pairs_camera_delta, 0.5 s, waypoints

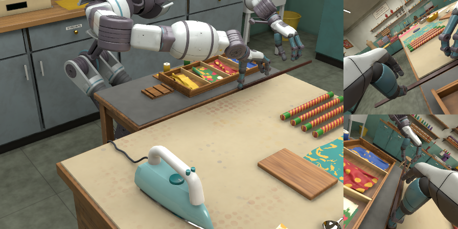R 339 -155 1787, 15 78 61, 78 -47 41, 119, tips 22 -13 152, 30 130 153, 6 130 155. L 527 -260 1909, 21 95 24, -58 -8 81, 32, tips 22 -31 153, 30 -83 155, 6 -85 154. Base. Camera 808, 0 -86 -51

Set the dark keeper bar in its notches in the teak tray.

R: position x=+0 y=+0 z=+0 thumb thumb_x=+0 thumb_y=-1 thumb_z=+0 index index_x=+0 index_y=+1 index_z=+0 middle middle_x=+0 middle_y=-1 middle_z=+0 | L: position x=-6 y=+14 z=+14 rotation rx=-3.8 ry=+1.5 rz=-2.1 grip=-13 thumb thumb_x=+0 thumb_y=-11 thumb_z=-1 index index_x=+0 index_y=+7 index_z=-2 middle middle_x=+0 middle_y=+5 middle_z=-1 | base forward=+0 left=+0 turn_left=+0.0
